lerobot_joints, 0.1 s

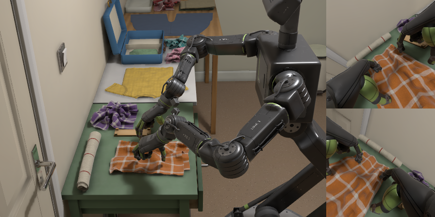R joints 80 28 -100 99 42 -56 82, 524 -15 830, -1 17 -98, 99 17 2, 80, tips 15 -1 124, 24 94 125, 7 94 125, -10 40 66, -21 39 60. L joints 64 45 -80 105 43 -56 61, 521 125 826, -2 -18 -98, -99 17 -1, 80, tips 15 1 124, 23 -94 125, 6 -94 126, -10 -40 66, -22 -39 60. Torso joints 385. Base. Camera 398 1498 1828, 4 -87 -50, -100 -3 -3
{"right_j1.pos": 79.8, "right_j2.pos": 27.8, "right_j3.pos": -100.0, "right_j4.pos": 99.3, "right_j5.pos": 41.9, "right_j6.pos": -55.9, "right_j7.pos": 82.3, "right_grip.pos": 83, "right_thumb_x.pos": 15.1, "right_thumb_y.pos": -0.5, "right_thumb_z.pos": 124.0, "right_index_x.pos": 23.5, "right_index_y.pos": 94.5, "right_index_z.pos": 125.1, "right_middle_x.pos": 6.5, "right_middle_y.pos": 94.4, "right_middle_z.pos": 125.0, "right_ring_x.pos": -10.0, "right_ring_y.pos": 40.1, "right_ring_z.pos": 66.4, "right_little_x.pos": -21.0, "right_little_y.pos": 38.8, "right_little_z.pos": 59.7, "left_j1.pos": 63.6, "left_j2.pos": 45.2, "left_j3.pos": -79.6, "left_j4.pos": 105.1, "left_j5.pos": 43.4, "left_j6.pos": -56.2, "left_j7.pos": 61.2, "left_grip.pos": 83, "left_thumb_x.pos": 15.3, "left_thumb_y.pos": 0.5, "left_thumb_z.pos": 124.2, "left_index_x.pos": 23.5, "left_index_y.pos": -94.2, "left_index_z.pos": 125.2, "left_middle_x.pos": 6.5, "left_middle_y.pos": -94.0, "left_middle_z.pos": 125.8, "left_ring_x.pos": -10.0, "left_ring_y.pos": -40.4, "left_ring_z.pos": 65.6, "left_little_x.pos": -21.5, "left_little_y.pos": -38.7, "left_little_z.pos": 59.7, "t1.pos": 385.0, "forward.pos": 0.0, "left.pos": 0.0, "turn_left.pos": 0.0}

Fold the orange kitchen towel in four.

{"right_j1.pos": 78.8, "right_j2.pos": 27.6, "right_j3.pos": -100.5, "right_j4.pos": 98.6, "right_j5.pos": 40.7, "right_j6.pos": -55.1, "right_j7.pos": 82.7, "right_grip.pos": 84, "right_thumb_x.pos": 15.1, "right_thumb_y.pos": -0.4, "right_thumb_z.pos": 124.0, "right_index_x.pos": 23.5, "right_index_y.pos": 94.7, "right_index_z.pos": 125.1, "right_middle_x.pos": 6.5, "right_middle_y.pos": 95.0, "right_middle_z.pos": 124.8, "right_ring_x.pos": -10.0, "right_ring_y.pos": 40.2, "right_ring_z.pos": 66.4, "right_little_x.pos": -20.8, "right_little_y.pos": 38.8, "right_little_z.pos": 59.7, "left_j1.pos": 62.5, "left_j2.pos": 45.1, "left_j3.pos": -80.0, "left_j4.pos": 104.5, "left_j5.pos": 42.2, "left_j6.pos": -55.2, "left_j7.pos": 61.7, "left_grip.pos": 82, "left_thumb_x.pos": 15.4, "left_thumb_y.pos": 0.4, "left_thumb_z.pos": 124.2, "left_index_x.pos": 23.4, "left_index_y.pos": -94.4, "left_index_z.pos": 125.2, "left_middle_x.pos": 6.5, "left_middle_y.pos": -94.0, "left_middle_z.pos": 125.7, "left_ring_x.pos": -10.0, "left_ring_y.pos": -40.3, "left_ring_z.pos": 65.3, "left_little_x.pos": -21.3, "left_little_y.pos": -38.8, "left_little_z.pos": 59.7, "t1.pos": 385.0, "forward.pos": -0.1, "left.pos": 0.2, "turn_left.pos": 0.0}
